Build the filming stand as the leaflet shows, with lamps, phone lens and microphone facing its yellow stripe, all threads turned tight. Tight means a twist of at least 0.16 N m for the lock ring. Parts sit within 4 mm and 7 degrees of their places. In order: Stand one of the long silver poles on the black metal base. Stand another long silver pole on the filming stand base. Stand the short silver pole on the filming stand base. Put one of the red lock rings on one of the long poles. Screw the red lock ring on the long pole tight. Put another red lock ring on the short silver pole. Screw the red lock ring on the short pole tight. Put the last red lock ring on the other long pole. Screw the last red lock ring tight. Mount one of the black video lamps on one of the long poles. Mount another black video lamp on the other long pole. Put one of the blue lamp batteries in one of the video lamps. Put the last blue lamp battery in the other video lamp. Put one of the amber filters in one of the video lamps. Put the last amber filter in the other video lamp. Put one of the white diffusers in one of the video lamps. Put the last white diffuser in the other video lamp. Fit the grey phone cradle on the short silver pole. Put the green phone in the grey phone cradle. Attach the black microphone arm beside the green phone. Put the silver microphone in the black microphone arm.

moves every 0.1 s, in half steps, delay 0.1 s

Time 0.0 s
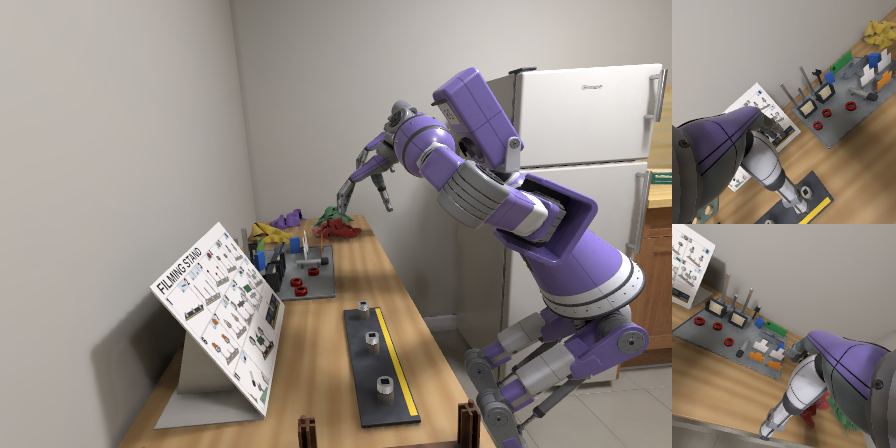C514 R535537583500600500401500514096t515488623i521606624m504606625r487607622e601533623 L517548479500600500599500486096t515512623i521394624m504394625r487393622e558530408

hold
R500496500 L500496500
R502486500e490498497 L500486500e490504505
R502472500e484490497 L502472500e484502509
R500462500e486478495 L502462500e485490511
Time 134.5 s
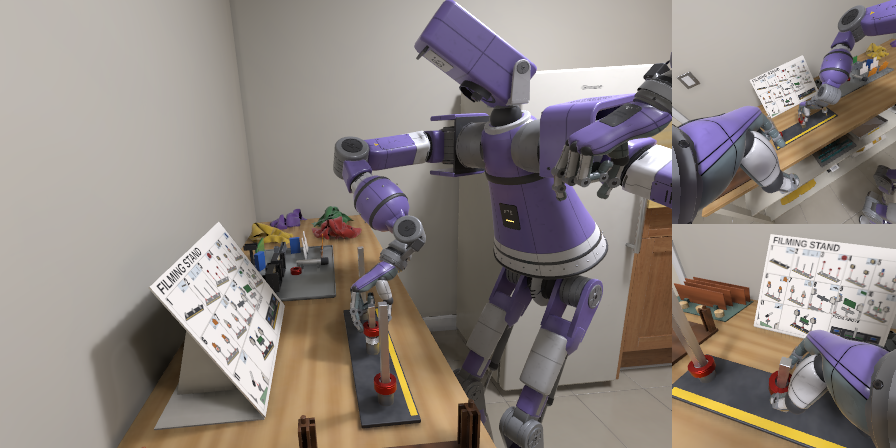C514 R513601426501590456400499496020t515522624i516570625m506545563r490543556e509519504 L596528393501597525600500494030t515484624i515422625m507457574r490460566e662542372

R500500500
hold
hold
R500502500500502498500
R498506500498502496500
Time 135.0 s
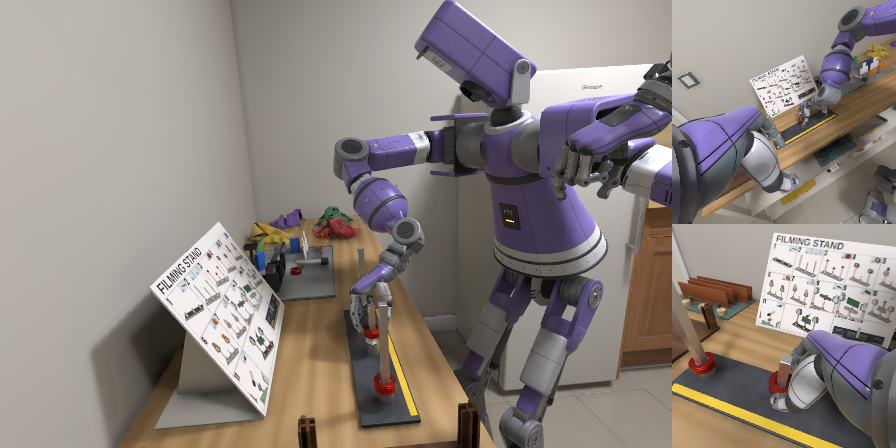C514 R513602426501590456400499495020t515522624i516570625m506545563r490543556e509519504 L596528393502597525600500494030t515484624i515422625m507457574r490460566e662542372

R498508500
R498508500500500498500
R500510500
R500510500
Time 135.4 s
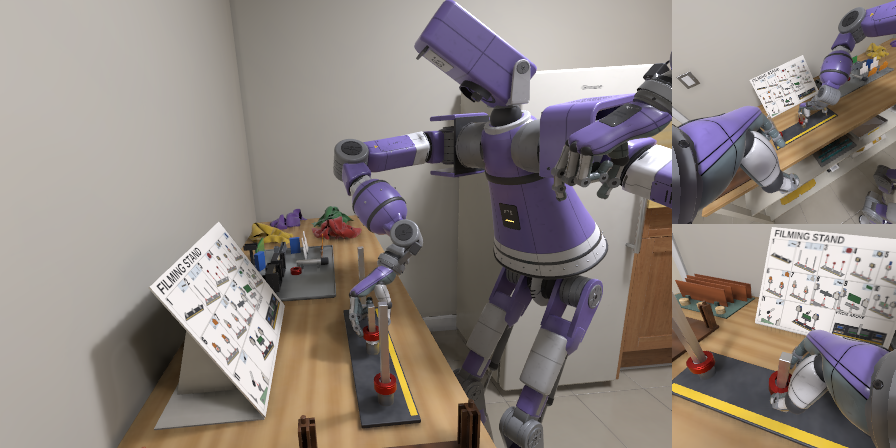C514 R513604426503589455400501496020t515522624i516570625m506545563r490543556e509520505 L596528393502597525600500494030t515484624i515422625m507457574r490460566e662542372

hold
R500500500
hold
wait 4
R502502500502518502500t502517496i501484496
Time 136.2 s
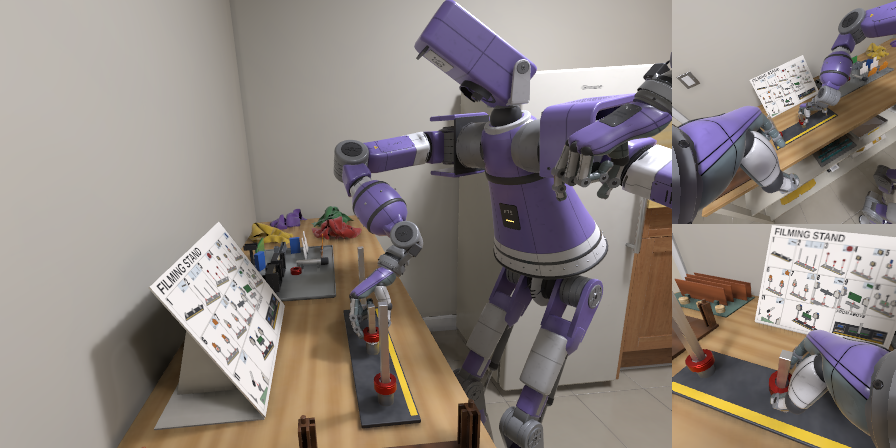C514 R513604426503590455400501496020t515522624i516570625m506545563r490543556e509521505 L596528393502597525600500494030t515484624i515422625m507457574r490460566e662542372

R504502502502540502500t501506499i501494499
R506502500502564502500t500499500i500501500
R506502498500582500500t499500500
R506502496500598500500t500501500i500499500
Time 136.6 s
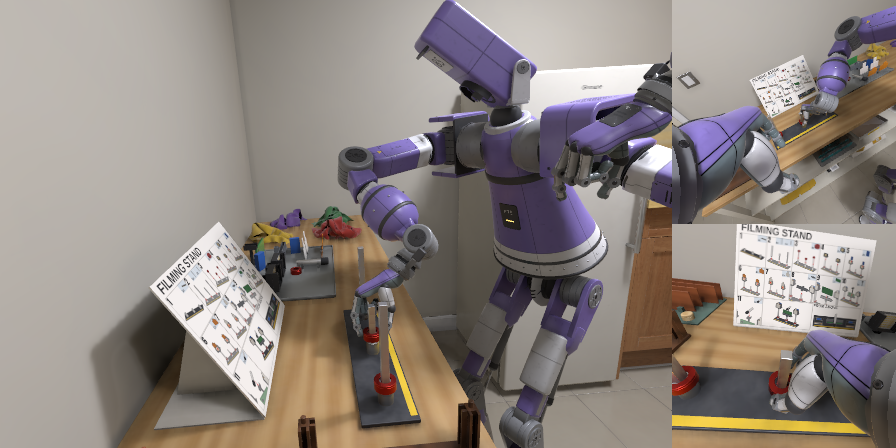C514 R513605427487590458404500529023t515521624i516572626m506545563r490543556e512525498 L596528393502597525600500494030t515484624i515422625m507457574r490460566e662542372

R506502494500608500500i500499500
R508500490500612500500t502505499i500497499m500499511r500498510e569572422
R508500492502610500500t501509499i500492499m500499509r500498508e578570427
R506504496502602500500t501511498i500488497m500500503r500499503e576534425
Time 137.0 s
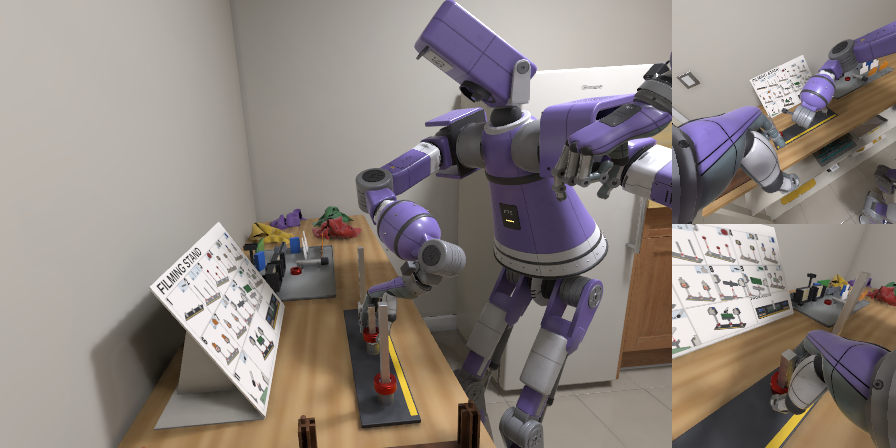C514 R513605426462590479453501588021t515521624i516572626m506543568r490541561e523538482 L596528393502597525600500494030t515484624i515422625m507457574r490460566e662542372

R506502496502592500500t501509499i501490498r500501497e572500426
R504500494500574500500t499503499i500498499m500500498r500500498
R504500494500550500500t499500500i500503500
R502500498498508500500t499499500i500503500
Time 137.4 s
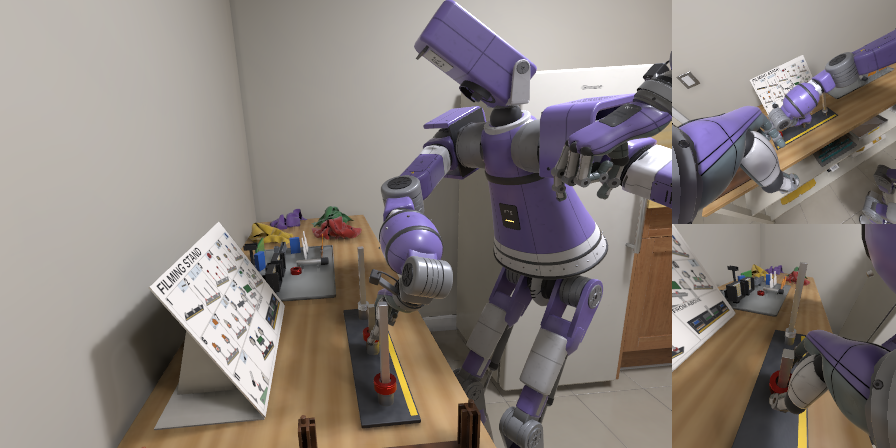C514 R513605426457590506513499599022t516521624i516571625m506544568r490541561e538542467 L596528393502597525600500494030t515484624i515422625m507457574r490460566e662542372

R500500502498468502500t499498500i500503500
R496500506498438502500t499498500i500502500
R496502506500418500500i500502500e434504566
R494500506500404500500m500500502r500500502e433504578
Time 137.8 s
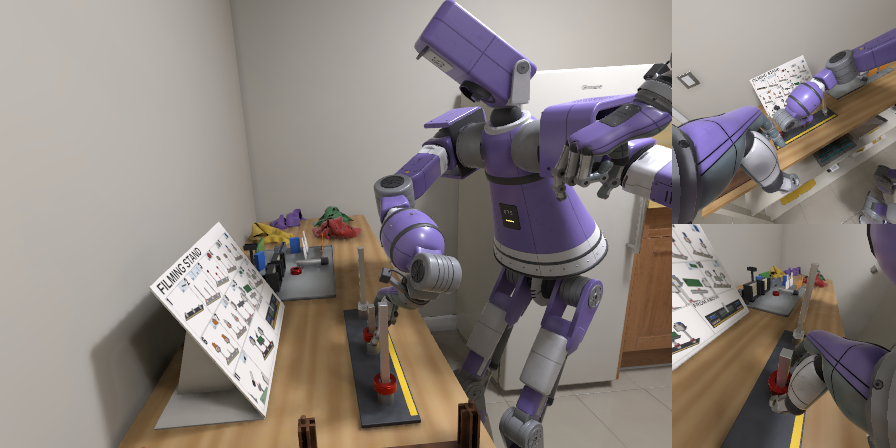C514 R514605426456590494486500599026t515519624i516575625m506544569r490541561e534541471 L596528393502597525600500494030t515484624i515422625m507457574r490460566e662542372

R494498506500394500500m500500504r500500503e429468576
R494498506500390500500t500499500m500500504r500500504
R496502508500388500500i499500500m500500503
R496502506500396498500m500500502
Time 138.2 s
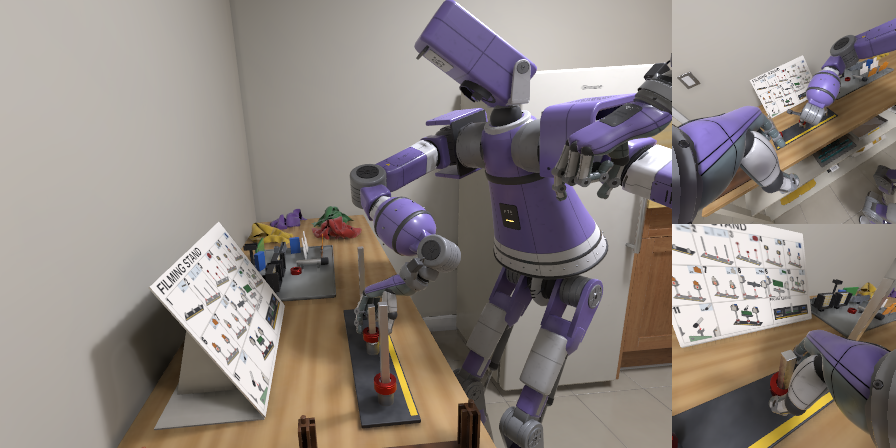C514 R513605426473590465420500560027t515518624i516576625m506544573r490541565e519536487 L596528393501597525600500494030t515484624i515422625m507457574r490460566e662542372

R496500504500410498500t500503500i499498500r500500501e459444575
R496498502500428500500t500502500i500498500
R498498500500448500500t501508499i501492499m500500499
R500498498500488498500t501518496i502482496m500500497r500500497
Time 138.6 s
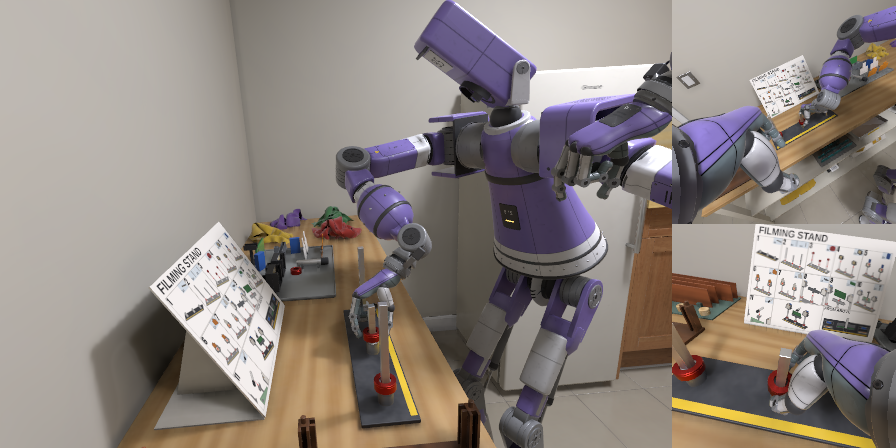C514 R513605427498590456400499504025t515519624i515574625m506543574r490541566e510525502 L596528393502597525600500494030t515484624i515422625m507457574r490460566e662542372

R502500498500530498500t502528492i503474492
R504500496500562500500t502526493m500500497r500500497
R506500496500584500500t503525493i503477493m500500497r500500497
R506500496500598500500t503522495i503480495m500500497
